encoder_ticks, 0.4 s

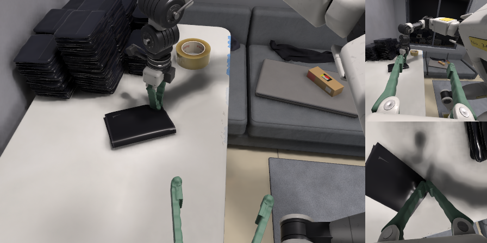R joints 144 51 -115 102 -71 -1 -23, 624 -405 14, 8 -3 -100, -30 -95 0, 0. L joints 69 39 -10 138 -59 22 -108, 437 63 291, -7 -99 -7, -100 8 -5, 124. Torso joints 164. Camera 470 351 762, 7 -68 -73, -99 -11 1
3689,2634,738,3211,1242,2037,1787,0,2830,2496,1931,3618,1380,2298,814,124,164

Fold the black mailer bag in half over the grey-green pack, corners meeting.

3687,2634,737,3211,1243,2035,1787,0,2831,2496,1931,3618,1380,2297,814,124,164
